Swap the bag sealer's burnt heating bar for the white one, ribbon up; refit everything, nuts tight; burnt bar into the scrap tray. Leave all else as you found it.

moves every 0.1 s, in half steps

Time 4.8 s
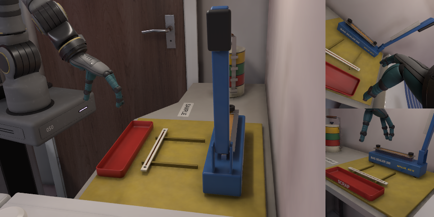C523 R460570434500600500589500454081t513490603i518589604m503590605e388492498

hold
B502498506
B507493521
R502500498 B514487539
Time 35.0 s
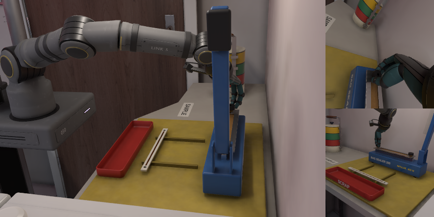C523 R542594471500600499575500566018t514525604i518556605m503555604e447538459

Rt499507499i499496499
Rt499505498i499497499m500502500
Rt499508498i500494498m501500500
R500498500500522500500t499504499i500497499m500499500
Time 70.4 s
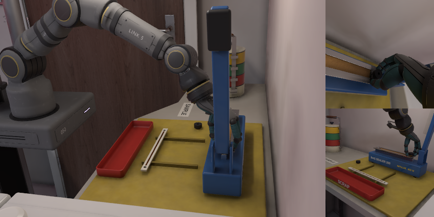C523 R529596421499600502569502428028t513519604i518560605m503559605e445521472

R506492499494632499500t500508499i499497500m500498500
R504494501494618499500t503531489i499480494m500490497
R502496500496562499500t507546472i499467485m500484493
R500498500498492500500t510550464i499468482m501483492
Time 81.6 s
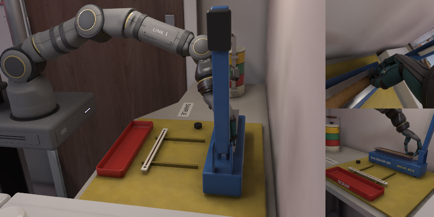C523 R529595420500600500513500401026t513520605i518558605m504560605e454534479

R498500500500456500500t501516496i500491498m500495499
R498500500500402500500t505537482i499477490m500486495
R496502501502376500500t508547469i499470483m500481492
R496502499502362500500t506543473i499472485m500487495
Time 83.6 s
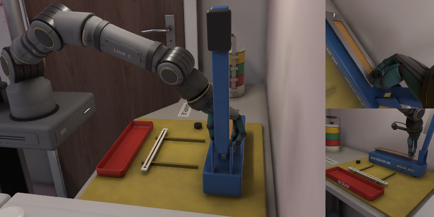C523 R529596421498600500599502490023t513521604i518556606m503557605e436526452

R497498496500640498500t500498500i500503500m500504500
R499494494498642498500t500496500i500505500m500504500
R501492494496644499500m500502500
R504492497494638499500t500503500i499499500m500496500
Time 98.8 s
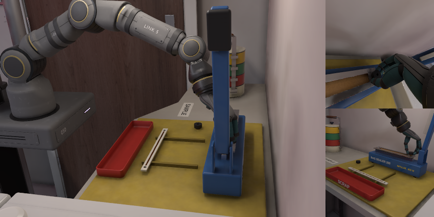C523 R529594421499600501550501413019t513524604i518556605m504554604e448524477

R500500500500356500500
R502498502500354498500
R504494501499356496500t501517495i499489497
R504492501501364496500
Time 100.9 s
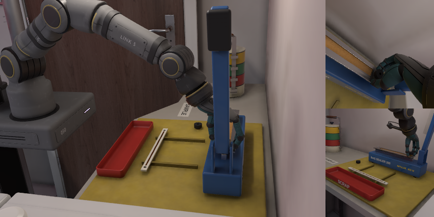C523 R529596421498600502587503450027t512520604i517561605m503559605e439521461

R501488494495642497500i500499500
R503488495493642497500t500504500i500498500m500498500
R504488499494632499500t500505500i501496500m500496500
R504492501494618501500t500505500
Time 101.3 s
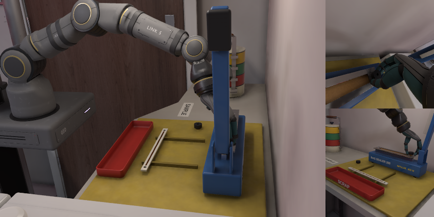C523 R529594420500600501524501403024t512521605i518558605m503556605e451528480

R500496502496584501500t501500500i500496501m500497501
Rt502503499i500500501m500501500
R498498502t502511498i500496499m500499500
R500494500500502500500t502518495i500491497m500497498
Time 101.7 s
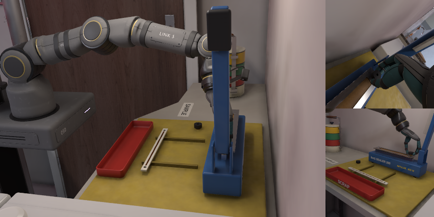C523 R529594421500600500497500400021t512522604i518556606m503555605e455540478

R500494498500474500500t502521493i499488496m500495498
R500494498500440500500
R500494498500414500500t503521493i499488496m500495499
R500494498500408500500
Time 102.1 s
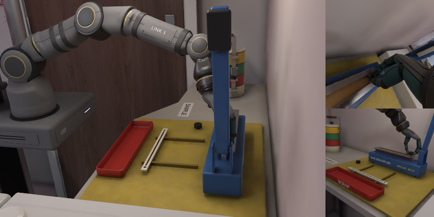C523 R529594421500600500529501404018t512524604i517555605m503554604e452531481

R500494498500420498500
R500494500500448498500
R500494500
hold
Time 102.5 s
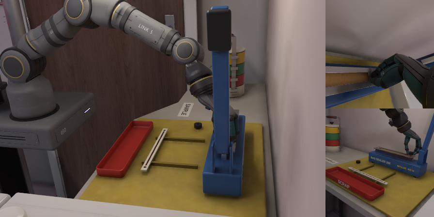C523 R529594421500600500555500417018t513524604i517556605m503553605e447523478

hold
R500494500500498500500
hold
hold
R500496498500484500500
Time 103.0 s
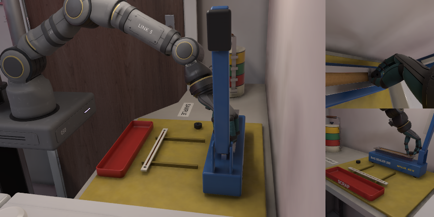C523 R529594421500600500556500417018t513524604i517556605m503553605e447522478

R500496498500466500500
R498498498500440500500t501520493
R498498500500422500500
R498496500500418500500
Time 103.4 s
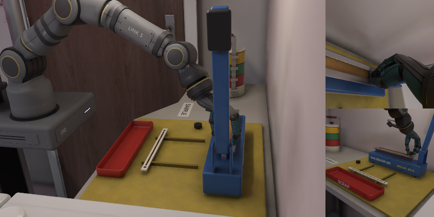C523 R529594421499600500577500436018t513524604i517556605m503554605e443520471

R500496500502426498500
R500494500502450498500
hold
Rt501516495i500489497
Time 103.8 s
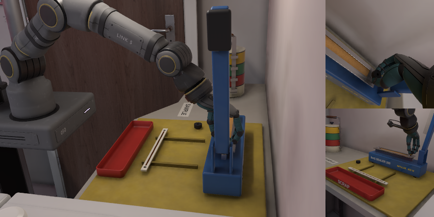C523 R529593421500600500594500466018t511524604i517556605m503554605e437520460

R500502500t501513496i500491497m501496498
hold
hold
R498486500
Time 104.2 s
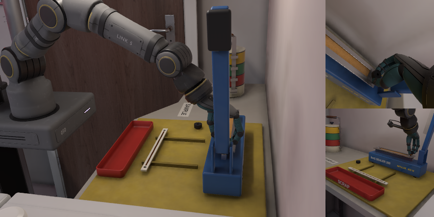C523 R529593420500600500594500466018t511524604i518556605m504554605e437520459

R494472501
R472466502
R444472507
R412484509
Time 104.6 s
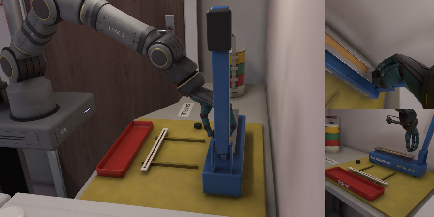C523 R524589421500600500594500466018t511524604i518556605m504554605e434516460

R390500511t502514496
R389526501i500490498
R399552487t503516495i500489497m500495498
R426580467t502515496i499490497
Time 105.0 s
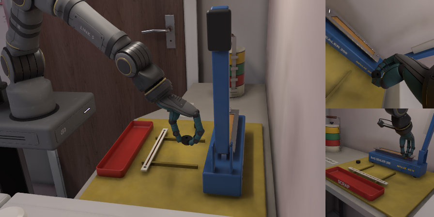C523 R506594421501600500594499466018t511524604i519556605m503554605e422507461

R453596455t502513496i499491497
R473596458
R487582470t502514496m500496499
R493556483
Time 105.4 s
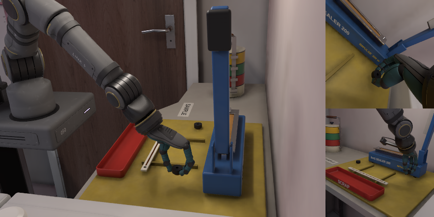C523 R501609415500600500594500466018t511524604i518556605m503554605e421513452

R497532492
R500514498
R500506500
hold
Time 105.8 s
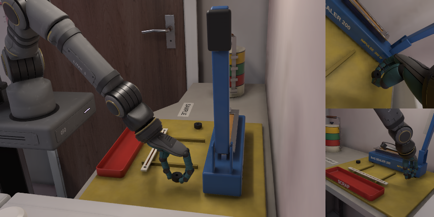C523 R500612414500600500594500466018t511524604i518556605m503554605e422515449

hold
hold
R500512500
R502522500
R502528500
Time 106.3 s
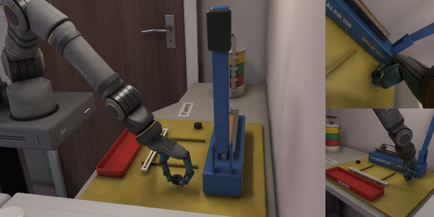C523 R500614414500600500594500466018t511524604i518556605m503554605e422516449

R500524500
R500516500
Rt502511498i499493499m501497499
Rt501504499i500498499m500499499
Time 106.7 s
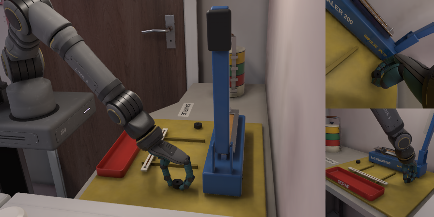C523 R501617414500600500594500466019t512524604i518556605m503554605e423518448

Rt500499500i500501500m500501500
R500502500t500499500i500501500m500502500
Rt500498500i500502500m500502500
Rt500498500i500502500m500503500
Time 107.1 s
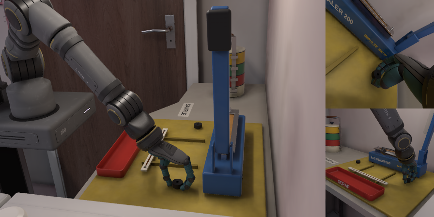C523 R501617414500600500594500466023t511522604i518558605m503556605e423518448

Rt500494500i500506500m500506500
Rt501495500i500505500
Ri500502500
Rt501498500
hold
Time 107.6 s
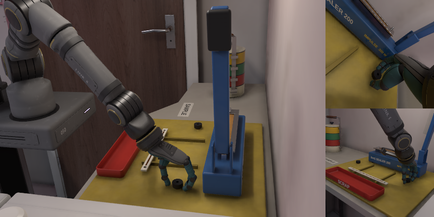C523 R501617414500600500594500466033t512517604i518562605m503562605e423518448

hold
R500478502t500495500i500505500m500506500
R501456504t500489500i500511500m500511500
R505424517500498500500i500511500m500511500
R509402531500496500500
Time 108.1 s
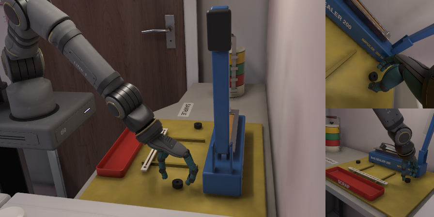C523 R501613415500600500594500466046t512510605i518569605m503569605e422515450

R513384545500494500500
R520380554500492500500
R542394564500492502500
R570420574500492502500
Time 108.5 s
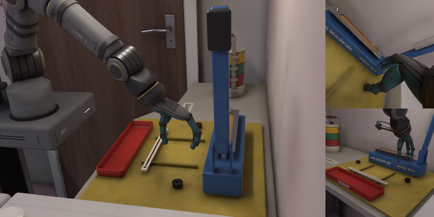C523 R503594422500600500595499469055t512506604i518573605m503574605e419505460

R595450578500494500500
R609474580500494500500
R616488581500494500500
R613496578500494500500
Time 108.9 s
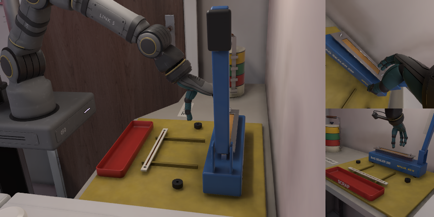C523 R522585437500600500596500473055t512506604i518573605m503574605e429508467

R593516565500494498500
R566534547
R536536525
R516526510
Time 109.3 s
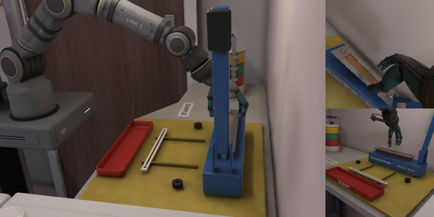C523 R535589446500600500597500476055t512506604i518573605m503574605e438515470

R504514501500500500500
hold
hold
hold
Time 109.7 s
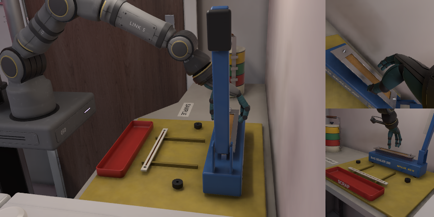C523 R536591446500600500597500476055t512506604i518573605m503574605e439516470

R500508498
R500520498
R500530498
R500534500
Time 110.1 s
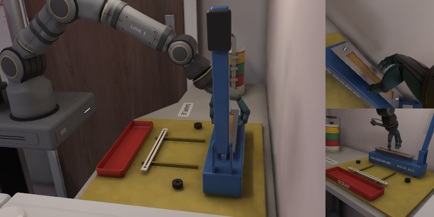C523 R536595446500600500597500476055t512506604i518573605m503574605e440517470

R500530500
R500522500
hold
hold
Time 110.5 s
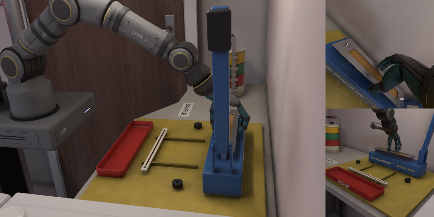C523 R536598446500600500597500476055t512506604i518573605m503574605e441518469

hold
R500500500t500503500i500497500m500497500
Rt500506500i500495500m500495500
Ri500495500
Rt500505500i500495500m500495500
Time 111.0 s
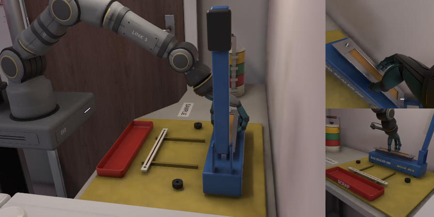C523 R536598446500600500597500476046t512510604i518569605m503569605e441518469

Rt500504500i500495500m500495500
Rt501500500i500499500m500500501
Rt501508499i500496500m500499500
Rt501517498i499491499m500497499
Rt501522496i499487498m500494498
hold
Rt501521496i500485498m501492499
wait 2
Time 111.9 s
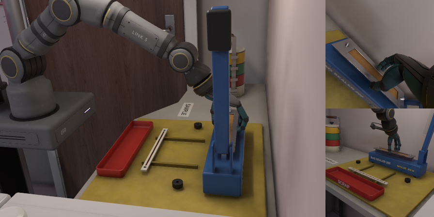C523 R536598446500600500597500476043t513512604i518567605m504568605e441518469

R500486498
R500472498
R500458498
R496452501
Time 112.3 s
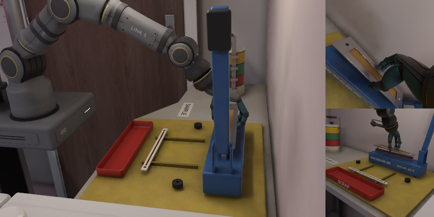C523 R536594446500600500597500476043t512512604i518567605m504568605e440517469

R483444505
R461442510
R428462517
R400492523
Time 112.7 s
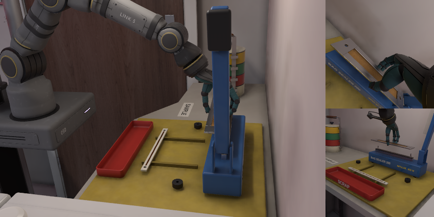C523 R528586448500600500597500476043t512512604i518567605m504568605e434510471

R389526525
R392552525
R414580519
R440600515
